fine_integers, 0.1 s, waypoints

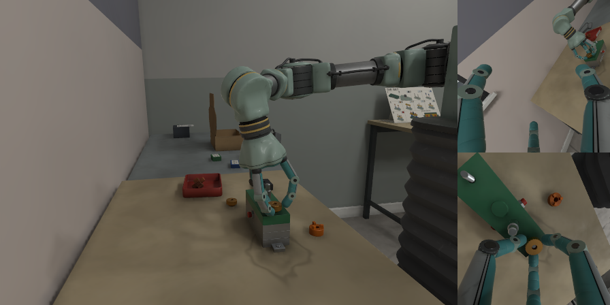R 525 -89 89, -24 4 -97, -33 94 12, 29, tips 0 -22 146, 20 12 146, -20 11 147. L 417 309 325, 79 -61 -11, -61 -76 -21, 142, tips 0 82 147, 71 -41 147, -71 -41 147. Base. Camera 725 466 337, -18 -96 -23, -98 19 -2
52536,-8926,8927,5096,-28648,-1206,2928,0,-2245,14623,1976,1177,14635,-1968,1084,14680,41666,30882,32507,19422,-9061,18764,14210,0,8201,14657,7110,-4105,14652,-7109,-4104,14653,0,0,0

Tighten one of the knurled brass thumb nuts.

52574,-8729,9127,15760,-22551,544,3379,0,-2541,14540,2227,1251,14598,-2200,1208,14665,41663,30868,32512,19418,-9073,18773,14210,0,8202,14656,7110,-4105,14652,-7110,-4105,14652,-24,-34,0
